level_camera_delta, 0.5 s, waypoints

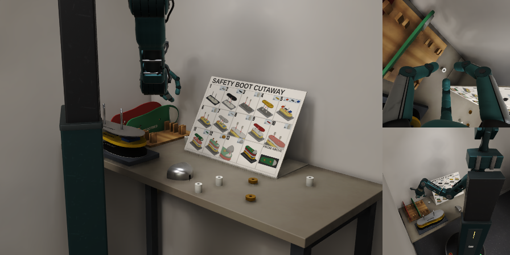R -78 422 1974, 46 86 21, 79 -28 -54, 38, tips 0 -27 153, 24 14 153, -24 14 152. Base. Camera 662, 0 27 96, 100 0 0

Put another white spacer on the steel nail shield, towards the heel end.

R562617444485541559501t500500500i500501500m499501500 B500500500
